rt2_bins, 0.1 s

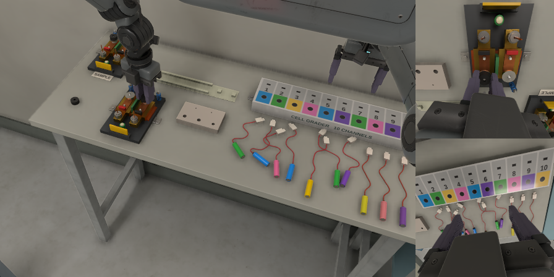R 367 -154 185, 0 0 -100, 0 -100 0, 94. L 253 371 59, 0 -1 -100, 20 98 -1, 23. Base. Camera -435 -39 819, 61 20 -77, 33 -94 2

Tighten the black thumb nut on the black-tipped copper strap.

0 128 128 128 128 128 128 0 128 128 128 128 128 87 205 128 128 128
